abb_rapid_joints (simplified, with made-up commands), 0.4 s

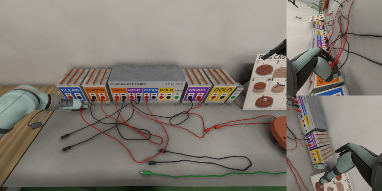R joints 111 110 -73 111 122 -86 28, 471 -409 343, 11 -27 -96, 93 36 0, 61, tips 13 -11 103, 13 89 104, 5 37 63. L joints 25 65 -5 117 101 -76 -29, 497 288 94, 43 10 -90, -25 97 -1, 1, tips 15 -30 90, 15 -48 91, 5 -38 52. Torso joints 188. Base. Head 0 34. Camera 183 0 508, 70 0 -72, 0 -100 0
T_ROB_R: MoveAbsJ [111.4,110.4,-73.3,111.3,121.9,-86.2,27.5], v10, fine, tool0;
T_ROB_R: g_MoveTo 60.8;
T_ROB_R: Set_thumb [12.8,-10.6,103.2];
T_ROB_R: Set_index [13.0,88.9,103.9];
T_ROB_R: Set_middle [5.0,36.8,62.5];
T_ROB_L: MoveAbsJ [24.7,65.3,-4.8,117.0,101.2,-75.5,-28.7], v10, fine, tool0;
T_ROB_L: g_MoveTo 0.9;
T_ROB_L: Set_thumb [14.8,-29.7,89.8];
T_ROB_L: Set_index [15.5,-48.2,91.4];
T_ROB_L: Set_middle [5.2,-38.1,51.6];
Set_torso [188.0];
Set_base [0.0,0.0,0.0];
Set_head [0.0,34.4];

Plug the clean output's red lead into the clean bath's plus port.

T_ROB_R: MoveAbsJ [111.4,110.4,-73.4,111.3,121.8,-86.2,27.5], v10, fine, tool0;
T_ROB_R: g_MoveTo 60.5;
T_ROB_R: Set_thumb [12.6,-10.3,103.3];
T_ROB_R: Set_index [13.4,89.0,104.2];
T_ROB_R: Set_middle [4.8,36.4,63.2];
T_ROB_L: MoveAbsJ [22.0,65.2,0.6,97.0,121.2,-84.4,-59.1], v300, fine, tool0;
T_ROB_L: g_MoveTo 0.0;
T_ROB_L: Set_thumb [17.8,-53.6,73.9];
T_ROB_L: Set_index [21.4,-25.1,70.4];
T_ROB_L: Set_middle [5.2,-38.2,52.7];
Set_base [0.0,-0.1,0.0];
